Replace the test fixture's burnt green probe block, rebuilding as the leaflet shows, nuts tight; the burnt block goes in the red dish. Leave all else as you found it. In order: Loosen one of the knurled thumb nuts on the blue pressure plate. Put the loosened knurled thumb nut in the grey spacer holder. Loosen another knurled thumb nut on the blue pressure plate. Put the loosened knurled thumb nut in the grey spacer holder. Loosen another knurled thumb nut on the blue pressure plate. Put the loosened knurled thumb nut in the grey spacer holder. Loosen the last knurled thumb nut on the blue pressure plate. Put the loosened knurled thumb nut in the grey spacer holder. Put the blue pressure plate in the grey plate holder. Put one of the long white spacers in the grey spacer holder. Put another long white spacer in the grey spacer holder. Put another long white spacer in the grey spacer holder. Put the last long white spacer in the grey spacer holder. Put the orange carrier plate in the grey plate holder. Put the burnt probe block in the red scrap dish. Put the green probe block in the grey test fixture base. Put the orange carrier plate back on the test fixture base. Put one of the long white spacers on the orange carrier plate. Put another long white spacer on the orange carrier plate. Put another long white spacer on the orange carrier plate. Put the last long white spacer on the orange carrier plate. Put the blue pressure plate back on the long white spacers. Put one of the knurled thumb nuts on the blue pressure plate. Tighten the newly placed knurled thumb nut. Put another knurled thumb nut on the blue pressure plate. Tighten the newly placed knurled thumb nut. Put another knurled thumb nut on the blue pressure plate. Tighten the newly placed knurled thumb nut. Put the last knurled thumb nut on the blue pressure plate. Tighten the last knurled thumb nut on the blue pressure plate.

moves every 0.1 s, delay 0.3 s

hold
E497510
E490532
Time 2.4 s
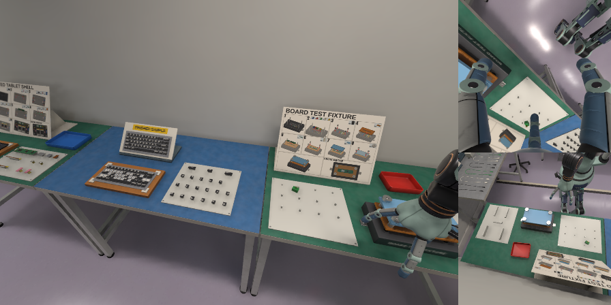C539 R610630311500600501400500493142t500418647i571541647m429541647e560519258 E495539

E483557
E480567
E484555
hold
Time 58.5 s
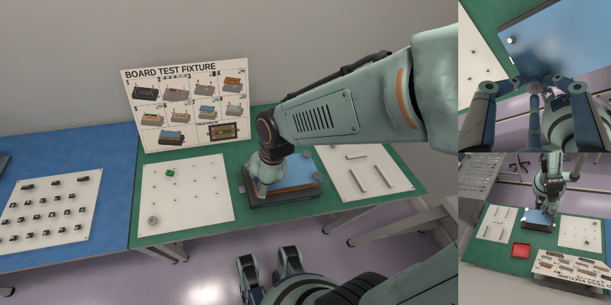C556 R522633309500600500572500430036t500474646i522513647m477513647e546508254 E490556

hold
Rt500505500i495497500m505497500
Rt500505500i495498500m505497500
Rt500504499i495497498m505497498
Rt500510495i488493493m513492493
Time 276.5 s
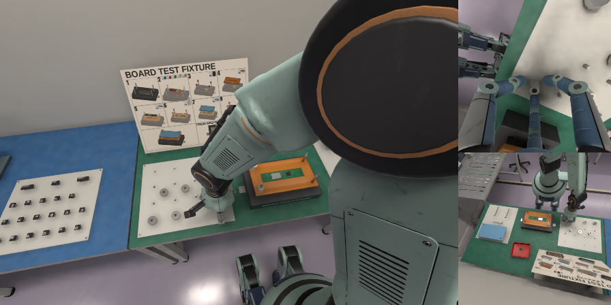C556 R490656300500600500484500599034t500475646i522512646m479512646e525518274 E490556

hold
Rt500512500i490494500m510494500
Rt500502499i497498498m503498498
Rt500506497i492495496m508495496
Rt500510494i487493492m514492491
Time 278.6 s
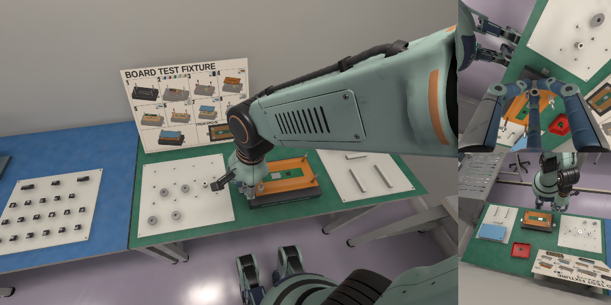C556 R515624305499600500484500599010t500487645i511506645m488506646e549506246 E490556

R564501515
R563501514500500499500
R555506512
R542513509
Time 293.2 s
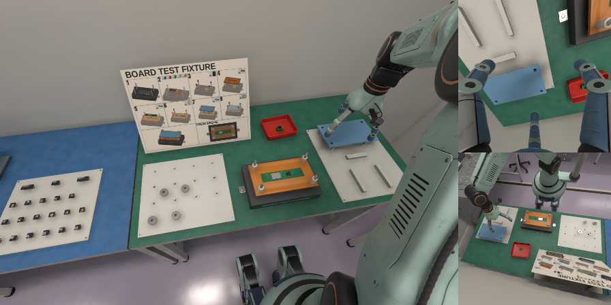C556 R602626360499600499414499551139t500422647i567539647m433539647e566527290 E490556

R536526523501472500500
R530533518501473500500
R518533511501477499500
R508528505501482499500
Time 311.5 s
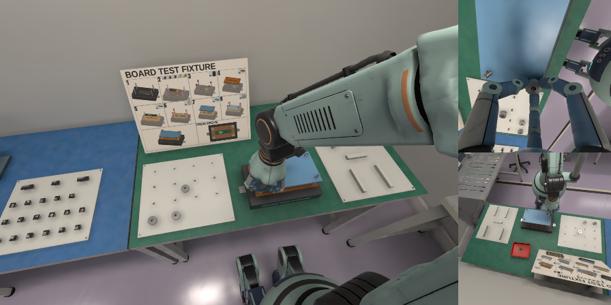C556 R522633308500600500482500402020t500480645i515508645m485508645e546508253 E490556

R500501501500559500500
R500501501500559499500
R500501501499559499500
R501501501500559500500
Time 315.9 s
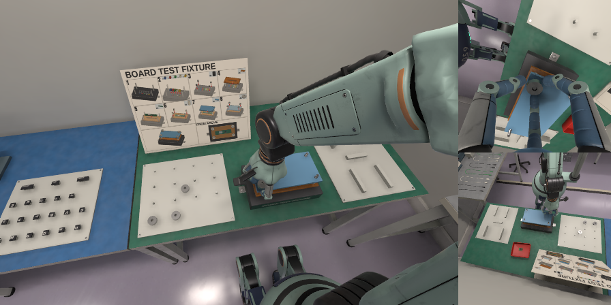C556 R522633309500600500474500596034t500475647i522513646m478513646e546508253 E490556

R500499500500443501500
R500500500500442501500
R500500500500444500500
R500500500500443500500
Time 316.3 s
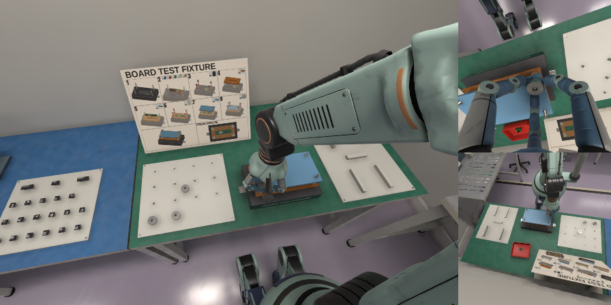C556 R522633309500600500409500542035t500475647i522513646m478513646e546508253 E490556

R500500500500443500500
R500500500500443500500
R500500500500443500500
R500500500500443501500
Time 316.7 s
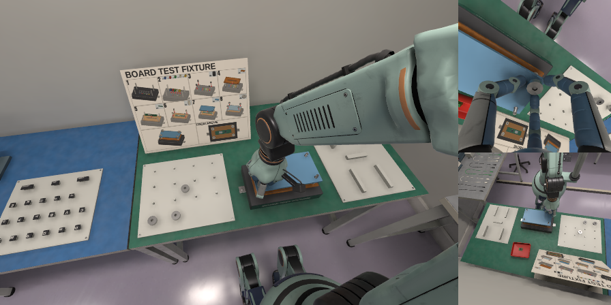C556 R522633309500600500405500469035t500475647i522513646m478513646e546508253 E490556

R500500500500446501500
R500499500500466500500
hold
R500500500
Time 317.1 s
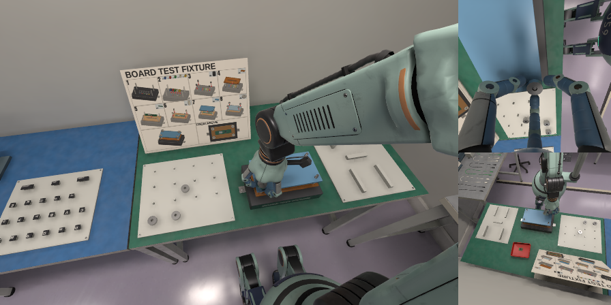C556 R522633309500600500471500404035t500475647i522513646m478513646e546508253 E490556

hold
Rt500505500i497498500m504498500
hold
Rt500505500i497498500m504498500
Rt500505500i496498500m504498500
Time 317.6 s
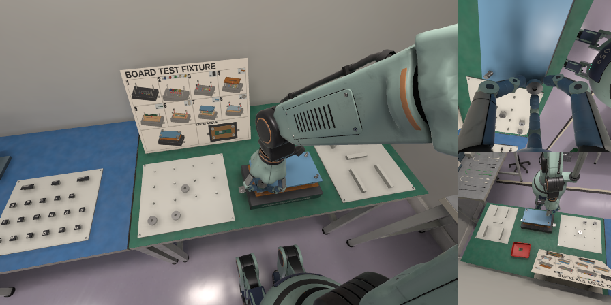C556 R522633309500600500490500400035t500475647i522513646m478513646e546508253 E490556

Rm504498500
Rt500500499i496498500m499500500
Rt500505498i496497498m505496498
Rt500513494i486492493m515491492
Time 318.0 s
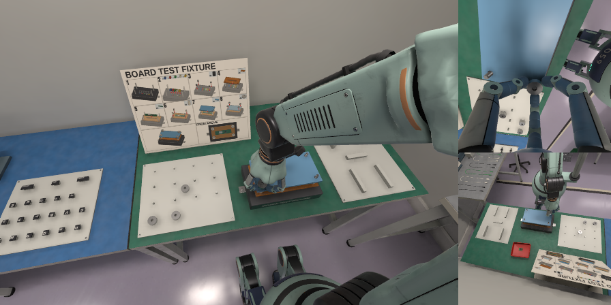C556 R522633309500600500490500401025t500481647i518511646m482511647e546508253 E490556

Rt500517493i483490490m520488489
hold
R500500500500504500500
R500500500500524500500
R500500500500547500500
R500500500500557499500t500516492i482490489m519489489
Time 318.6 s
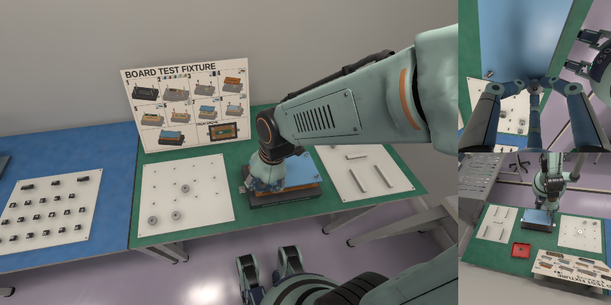C556 R522633309500600500489500401021t500482646i516510646m483510646e546508253 E490556

R500500499500560499500t500518491i479488487m521487487
R500500499500560500500t500520489i477487485m523486484
R500500500500559500500i476487484m524485484
R500500500500558500500t500521489m524486484
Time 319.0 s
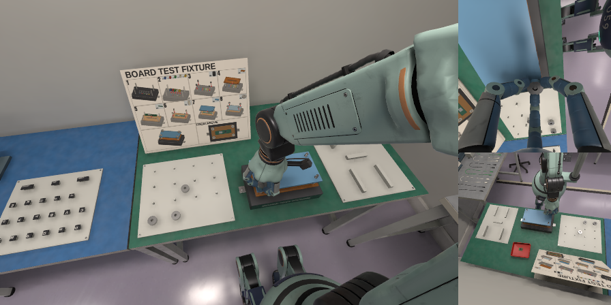C556 R522633309500600500428500430021t500483646i517509646m484510646e546508253 E490556

R500500500500558500500
R500500500500560500500
R499499500500560499500
R499499500500559499500
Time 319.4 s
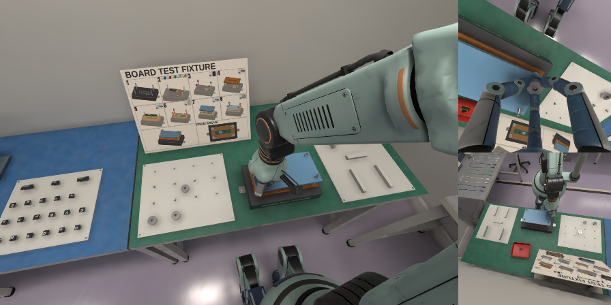C556 R522633309500600500400500501020t500483646i516509646m484509646e546508253 E490556

R500500500500559500500
R500500500501559500500
R499499501501559500500
R500499501500559500500
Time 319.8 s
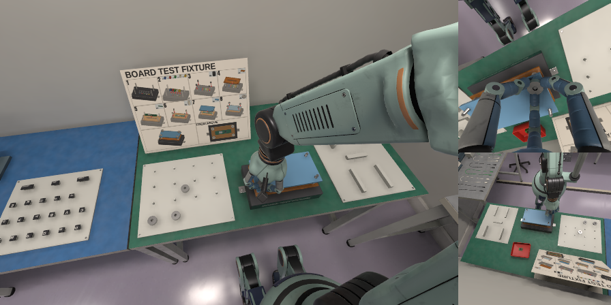C556 R522633309501600500439501579020t500483646i516509646m484509646e546508254 E490556

R500500501500559500500
R500500501500559499500
R500499501500558499500
R500500501501559499500
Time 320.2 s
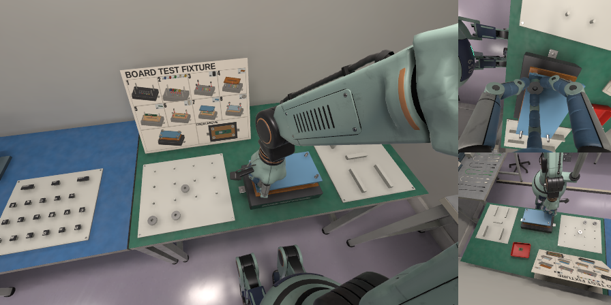C556 R522633309500600500535501594020t500483646i516509646m484509646e546508254 E490556

R500500501501560499500
R501499501501560500500
R501500501500560500500
R501500501500559499500
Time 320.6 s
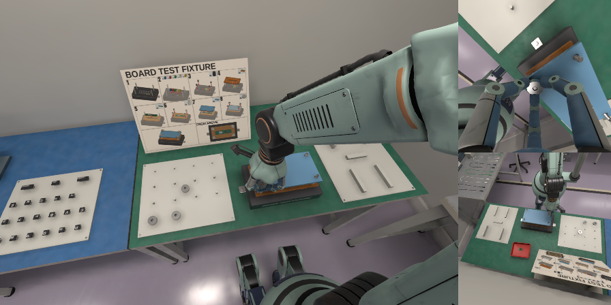C556 R522633309500600500595500532020t500483646i516509645m484509646e546508254 E490556

R501499501500554499500
R501500500500534500500
R501500500500513500500
hold
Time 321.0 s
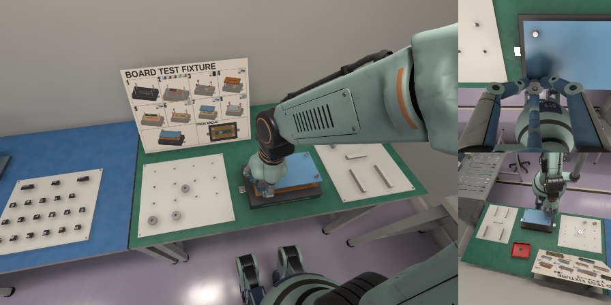C556 R522633309500600500585500447020t500483646i516509645m484509646e546508254 E490556

hold
Rt500516492i481489489m519490489
R501499500500496500500t500505498i493496497m507497497
R501499500500487500500t500499500i501500500m499500500
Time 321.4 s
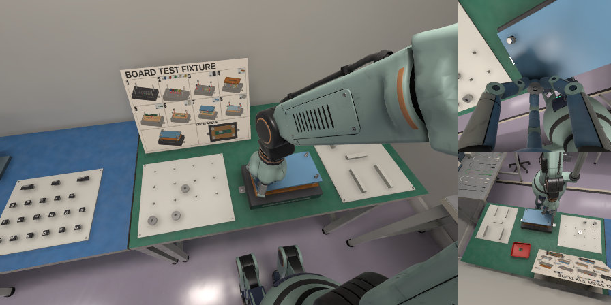C556 R522633309500600500572500430020t500483646i516509645m484509646e546508254 E490556

R501500500500476500500t500497500i503501500m498501500
R501500500500462500500t500496500i504502500m497502500
R500500500500449500500t500493499i506503500m496504499
R500500500500444500500t500494500m497503500
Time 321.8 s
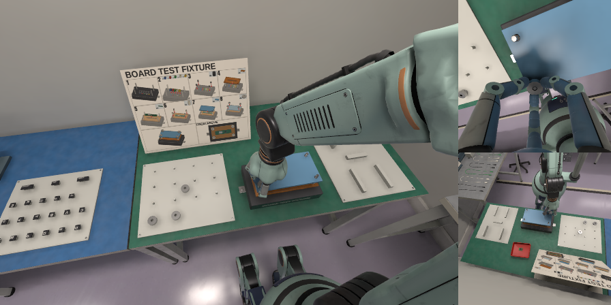C556 R522633309500600500583500445025t500480647i517510646m481509646e546508253 E490556

R500500500500444500500t500497500i502501500
R500500500499442500500
R500500500499443500500
R500500500500444501500
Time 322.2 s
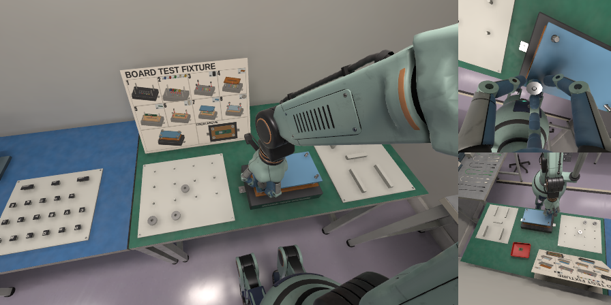C556 R522633309500600500598500522036t500474646i523513646m478513646e546508253 E490556

R500500500500444501500
R500500500500443500500
R500500500500444500500
R500500500499444500500
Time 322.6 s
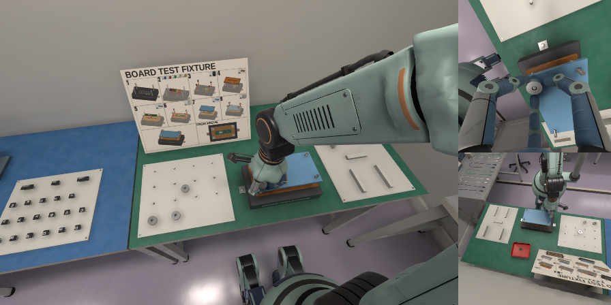C556 R522633309500600500546500589035t500474646i522513646m478513646e546508253 E490556

R500500500499443500500
R500500500500443501500
R500500500500443501500
R500500500500442500500
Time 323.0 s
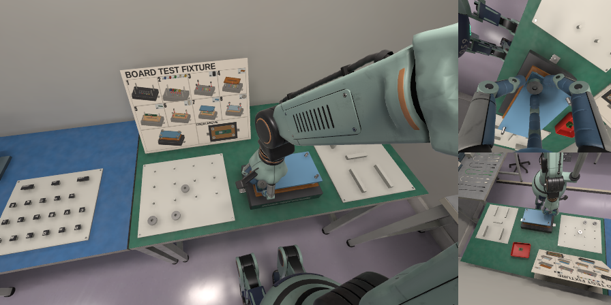C556 R522633309500600500463500593035t500474646i522513646m478513646e546508254 E490556

R500500500500443500500
R500500500499444500500
R500500500500443500500
R500500500500443500500
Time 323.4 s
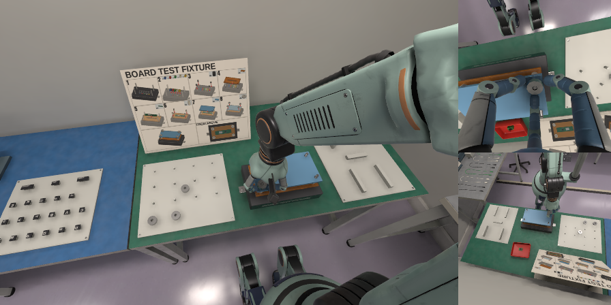C556 R522633309500600500405500533035t500474646i522513646m478513646e546508253 E490556

R500500500500443500500
R500500500500443501500
R500500500500442501500
R500500500500443500500
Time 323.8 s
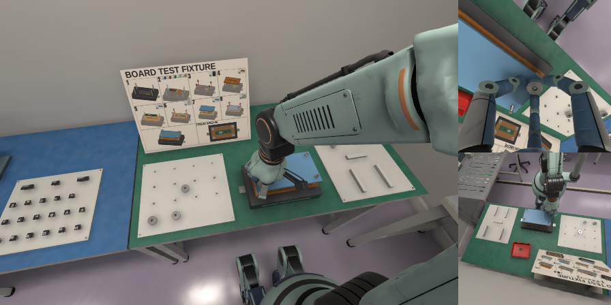C556 R522633309500600500409500459035t500474646i522513646m478513646e546508253 E490556

R500500500500447500500
R500500500500466500500
hold
hold
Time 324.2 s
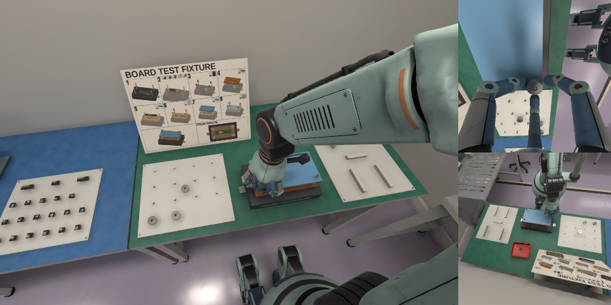C556 R522633309500600500480500402035t500474646i522513646m478513646e546508253 E490556

hold
Rt500505500i493496500m504498500
hold
Rt500505500i497498500
Rt500505500i497498500m504498500
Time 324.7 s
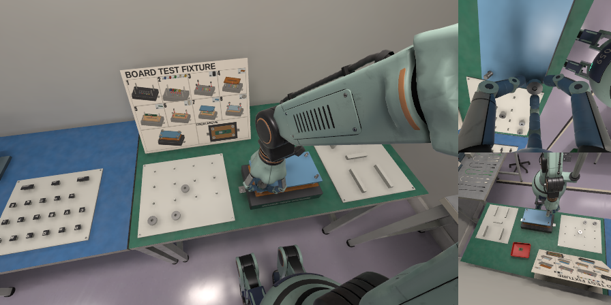C556 R522633309500600500490500400035t500474646i522513646m478513646e546508253 E490556

Ri501500500m503498500
Rt500499500m504498500
Rt500508496i491495495m509495495
Rt500516492i481489489m518489489
hold
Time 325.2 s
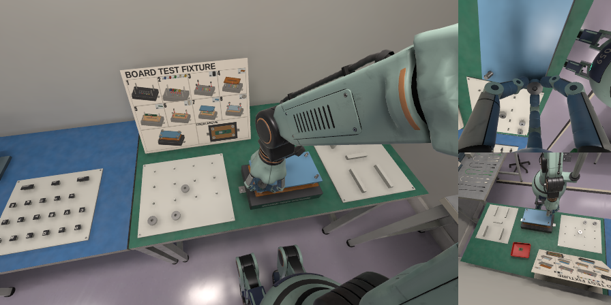C556 R522633309500600500490500401024t500480647i517510646m483510647e546508253 E490556

Ri483490491
R500500500500513500500
R500500500500537500500i483490491m517490490
R500500500500553500500t500515493i482491490m517489490
R500500500500559500500t500516492i480491489m518488489
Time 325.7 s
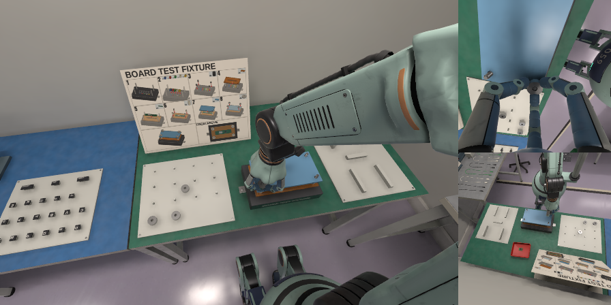C556 R522633309500600500487500401021t500481646i516509645m484510646e546508253 E490556

R500500500500560499500t500518491i477490487m520486487
R500500500500559499500t500520489i475488485m522484484
R500500500500560500500i475489485
R500500500500560500500
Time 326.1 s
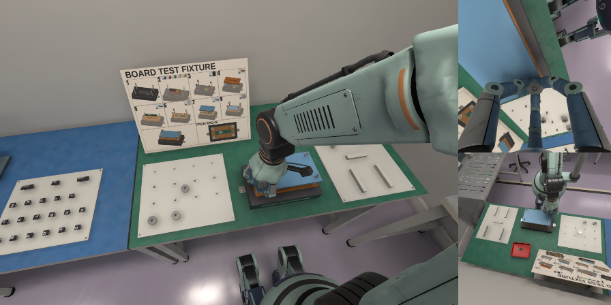C556 R522633309500600500415500447020t500482646i516508645m485511646e546508254 E490556

R500500501500560500500
R499500501500560500500
R500499501500560500500
R500499501500559499500i474491485m521483485
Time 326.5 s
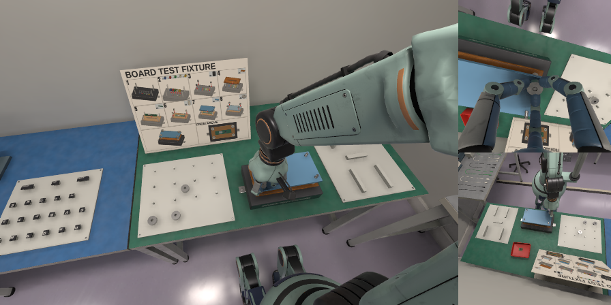C556 R522633309500600500406500534020t500482646i517507645m485511645e546508254 E490556

R500500501500559499500
R500500501501560500500
R500499501501560500500
R501499501500559499500
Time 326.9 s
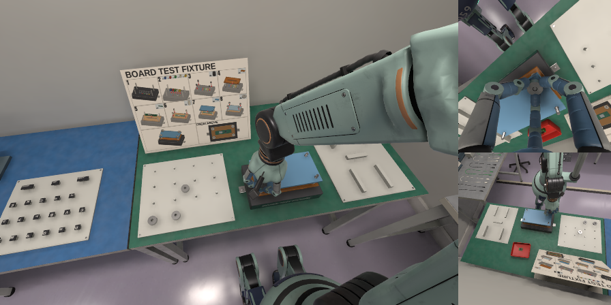C556 R522633309500600499468501595020t500482646i516507645m485510645e546508254 E490556

R501500501500559499500
R501500501500559500500i474491485m521482484
R501499500501559500500
R501500500500559499500
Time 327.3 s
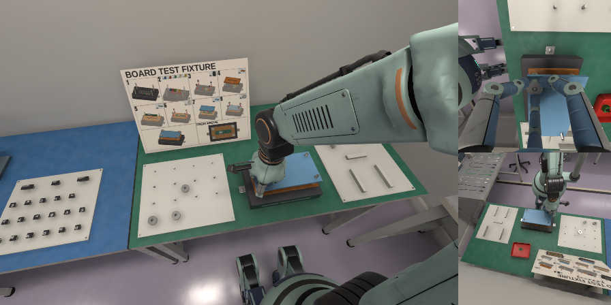C556 R522633309500600500554500584020t500482646i516507645m484510645e546508254 E490556

R501500500500560499500
R501499500500560499500
R501500499500559500500
R501500499500559500500i476491486m523484484
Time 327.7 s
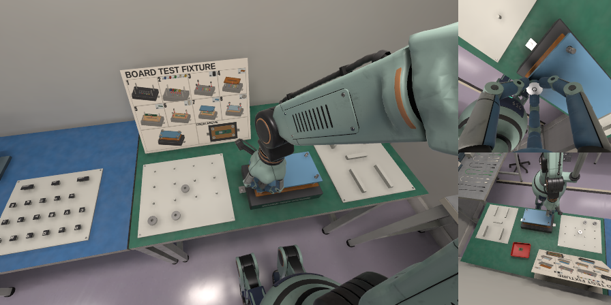C556 R522633309500600500598500521020t500482646i515508645m483509645e546508254 E490556

R500499499500547499500
R500500499500522499500
hold
hold
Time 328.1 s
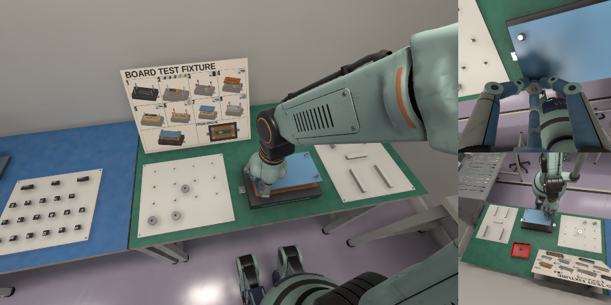C556 R522633309500600500579500439020t500482646i515508645m483509646e546508254 E490556

R500499499500499500500t500515493i482493490m518487489
R500499499500497500500t500505498i493497497m507495497
R500500499500488500500t500499500i501500500m499500500
R500500499500476500500t500497500i502502500m497502500
R500500499500462500500t500496500i504502500m496503500
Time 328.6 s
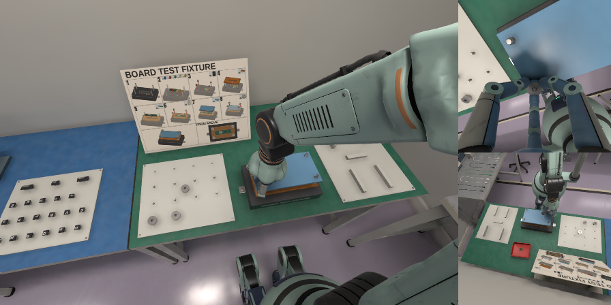C556 R522633309500600500573500431020t500482646i515508645m483509646e546508254 E490556

R500500500500450500500
R500500501499444500500m499501500
R500500500499443501500
R500500500500443501500t500499500i502501500m500501500
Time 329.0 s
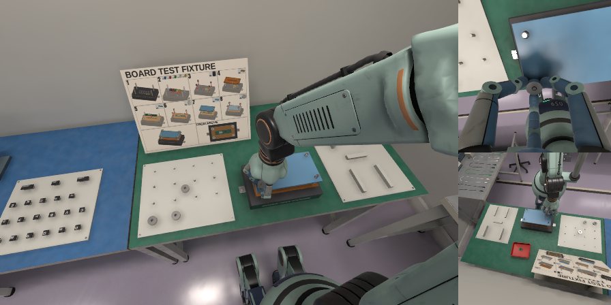C556 R522633309500600500592500460027t500478646i517510646m480511646e546508254 E490556

R500500500500443501500t500498500i502502501m499501500
R500500500500443500500i502502501
R500500500500444500500
R500500500500443500500
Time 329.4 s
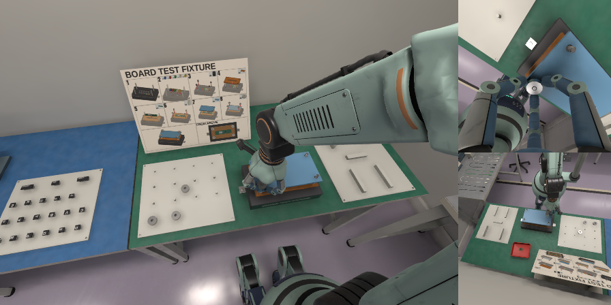C556 R522633309500600500585500552032t500476646i520511646m479512646e546508254 E490556

R500500500499443500500i501500500
R500500500499443501500
R500500500500443501500
R500500500500443500500
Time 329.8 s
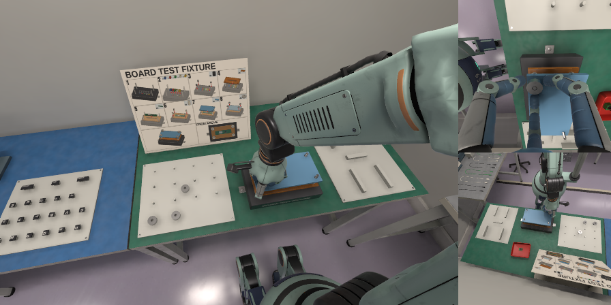C556 R522633309500600500527500596035t500475646i522513647m478513646e546508254 E490556

R500500500500444500500
R500500501500443500500
R500500500500443500500
R500500500499443500500
